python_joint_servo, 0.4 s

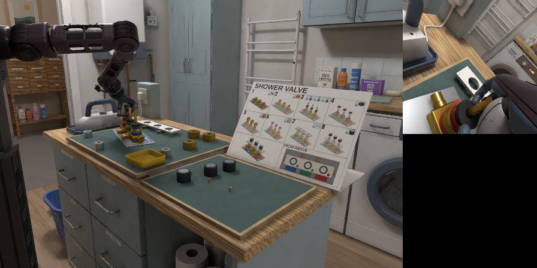R joints 50 101 -88 123 -151 56 -76, 317 -468 84, 0 0 -100, 64 -77 0, 19, tips 14 18 90, 14 62 91, 6 37 54, -9 35 48, -18 35 44. Torso joints 712. Base. Camera -1058 -428 372, 93 -26 -27, -27 -96 0
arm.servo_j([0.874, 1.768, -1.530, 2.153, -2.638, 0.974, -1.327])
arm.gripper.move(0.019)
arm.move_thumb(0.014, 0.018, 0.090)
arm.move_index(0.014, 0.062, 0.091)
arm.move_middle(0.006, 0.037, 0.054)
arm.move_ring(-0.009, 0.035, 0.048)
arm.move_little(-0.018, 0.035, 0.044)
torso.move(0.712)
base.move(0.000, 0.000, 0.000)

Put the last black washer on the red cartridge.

arm.servo_j([0.869, 1.760, -1.537, 2.146, -2.653, 0.971, -1.313])
arm.gripper.move(0.026)
arm.move_thumb(0.013, 0.012, 0.091)
arm.move_index(0.013, 0.067, 0.091)
arm.move_ring(-0.009, 0.036, 0.048)
